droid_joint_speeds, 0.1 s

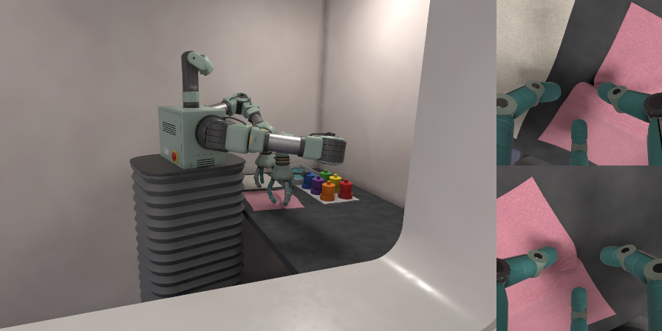R joints 83 43 -95 136 -136 111 45, 338 -184 917, -2 -8 -100, -98 -22 4, 49, tips 0 -33 146, 28 16 147, -28 16 146. L joints 103 13 -117 115 -112 81 28, 399 43 922, 2 10 -100, 68 -74 -6, 43, tips 0 30 147, 26 -15 146, -26 -15 147. Torso joints 389. Base. Camera -479 -1257 1396, 50 83 -24, 86 -52 1

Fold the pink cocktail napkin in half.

[-0.19, 0.17, 0.13, 0.17, -0.11, -0.11, 0.35, 0.72, 0.000, 0.013, 0.000, -0.017, -0.011, -0.006, 0.016, -0.013, 0.000, -0.12, 0.23, 0.02, 0.03, -0.02, -0.26, -0.31, 0.70, 0.000, 0.000, 0.000, 0.000, 0.000, 0.000, 0.000, 0.000, 0.000, 0.000, 0.000, 0.000, 0.00]
